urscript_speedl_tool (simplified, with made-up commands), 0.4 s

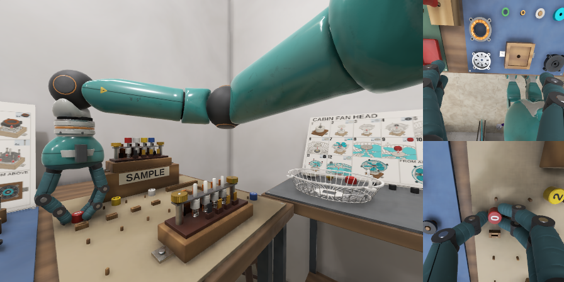R -261 145 305, -1 100 0, 63 1 78, 12, tips 0 -16 146, 12 14 147, -12 14 147. L -433 -109 -68, 0 100 0, 70 0 72, 126, tips 0 75 145, 12 -74 147, -12 -74 147. Base. Head -46 1. Camera 163, 0 2 100, 100 0 0

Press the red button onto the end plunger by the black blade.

right: speedl(in_tool([-0.001, 0.001, -0.012, 0.01, -0.01, 0.01]), a=5)
right: rq_move(255)
right: set_thumb([0.000, 0.040, -0.021])
right: set_index([0.000, -0.024, -0.011])
right: set_middle([0.000, -0.025, -0.013])
left: speedl(in_tool([0.000, 0.000, 0.000, 0.00, 0.00, 0.00]), a=5)
left: rq_move(0)
left: set_thumb([0.000, 0.000, 0.000])
left: set_index([0.000, 0.000, 0.000])
left: set_middle([0.000, 0.000, 0.000])
set_base([0.000, 0.000, 0.000])
set_head([0.00, 0.00])
